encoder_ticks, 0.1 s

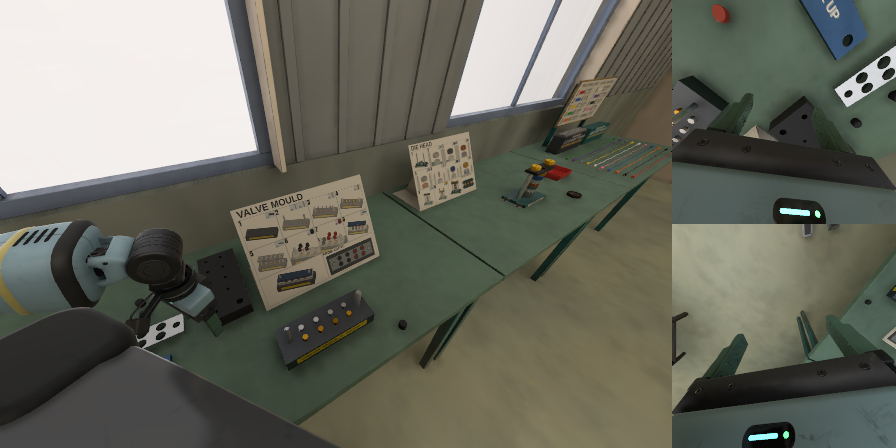R joints 140 75 -92 114 -67 114 -135, 344 -392 402, 0 0 -100, 0 100 0, 110. L joints 69 92 -71 135 79 -77 39, 281 398 121, 0 0 -100, 9 100 0, 82. Torso joints 484. Base. Head 20 38. Camera 138 30 599, 74 27 -61, 34 -94 0
3642,2897,1007,3348,1283,3351,507,110,2839,3100,1236,3588,2943,1172,2494,82,484,0,0,2048,2276,2480

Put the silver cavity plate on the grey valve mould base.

3642,2896,1007,3348,1283,3351,507,110,2808,3193,1215,3553,2963,1251,2271,82,484,0,0,2048,2276,2480
